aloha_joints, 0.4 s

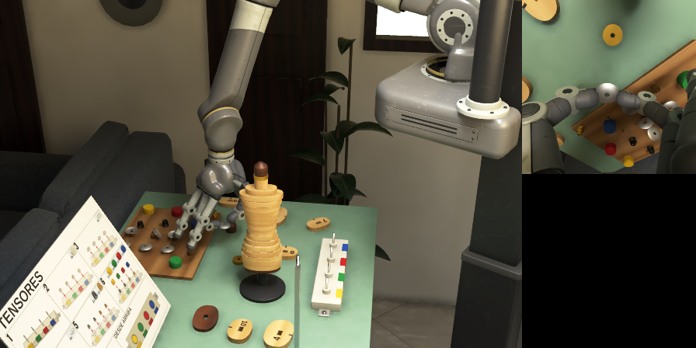R joints -9 68 18 100 -61 24 -12, 519 210 69, 0 1 -100, 26 96 1, 21, tips 0 -25 158, 30 107 170, 0 19 160, -30 108 170. Torso joints 971. Base. Camera -520 1336 981, 56 -69 -45, -78 -63 -1
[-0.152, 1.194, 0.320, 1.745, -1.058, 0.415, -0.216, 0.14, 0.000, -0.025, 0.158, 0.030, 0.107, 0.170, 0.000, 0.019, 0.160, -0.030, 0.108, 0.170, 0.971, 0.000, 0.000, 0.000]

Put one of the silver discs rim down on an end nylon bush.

[-0.145, 1.099, 0.163, 1.987, -1.202, 0.174, -0.216, 0.04, 0.000, -0.022, 0.157, 0.030, 0.107, 0.171, 0.000, 0.014, 0.158, -0.030, 0.108, 0.170, 0.971, 0.000, 0.000, 0.000]
